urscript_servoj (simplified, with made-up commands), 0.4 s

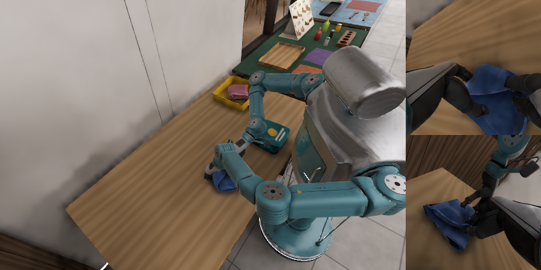R joints 66 54 -94 132 1 -50 79, 435 -90 849, 24 26 -93, 83 44 34, 0, tips 16 36 125, 24 51 126, 3 50 126. L joints 97 4 -106 77 78 -68 70, 505 -30 842, -39 5 -92, -91 12 39, 73, tips 15 -3 124, 21 -90 125, 4 -91 125. Torso joints 264. Base. Camera 548 473 1719, 3 -66 -75, -100 4 -7
right: servoj([1.1596, 0.9387, -1.6330, 2.3094, 0.0229, -0.8762, 1.3860])
right: rq_move(255)
right: set_thumb([0.016, 0.036, 0.125])
right: set_index([0.024, 0.051, 0.126])
right: set_middle([0.003, 0.050, 0.126])
left: servoj([1.6866, 0.0747, -1.8509, 1.3399, 1.3536, -1.1857, 1.2180])
left: rq_move(62)
left: set_thumb([0.015, -0.003, 0.124])
left: set_index([0.021, -0.090, 0.125])
left: set_middle([0.004, -0.091, 0.125])
set_torso([0.264])
set_base([0.000, 0.000, 0.0000])

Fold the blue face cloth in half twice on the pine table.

right: set_thumb([0.017, 0.055, 0.118])
right: set_index([0.020, 0.038, 0.120])
right: set_middle([0.004, 0.044, 0.122])
left: servoj([1.6932, 0.0719, -1.8429, 1.3431, 1.3607, -1.1898, 1.1905])
left: rq_move(63)
left: set_thumb([0.015, -0.004, 0.124])
